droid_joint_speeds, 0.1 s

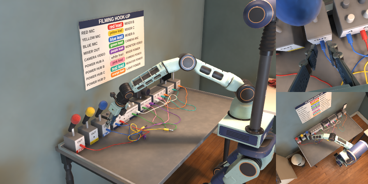R joints -33 57 14 63 -46 44 67, 665 410 94, 51 0 -86, 0 -100 0, 28. Torso joints 333. Base. Camera -370 1453 899, 57 -73 -39, -79 -61 -3

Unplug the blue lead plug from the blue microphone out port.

[-0.01, 0.14, -0.06, -0.05, -0.02, -0.10, 0.03, 0.80, 0.000, 0.000, 0.000, 0.00]
